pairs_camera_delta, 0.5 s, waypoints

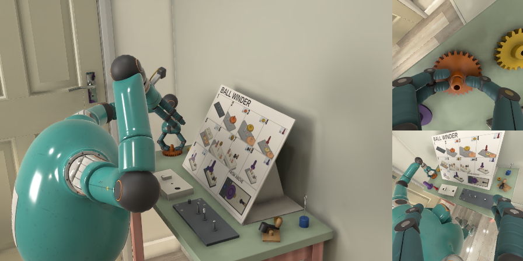R -103 -52 1315, 27 39 88, 76 47 -44, 126, tips 0 -75 146, 12 74 147, -12 74 147. L -110 92 2180, 3 94 33, 97 5 -23, 25, tips 0 22 129, 12 -21 131, -12 -21 131. Base. Camera 1722, -3 -94 -33

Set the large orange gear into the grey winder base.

R: position x=+0 y=+0 z=+0 | L: position x=+0 y=+3 z=+1 grip=-14 thumb thumb_x=+0 thumb_y=-4 thumb_z=+0 index index_x=+0 index_y=+10 index_z=+0 middle middle_x=+0 middle_y=+9 middle_z=+0 | base forward=+0 left=+0 turn_left=+0.0
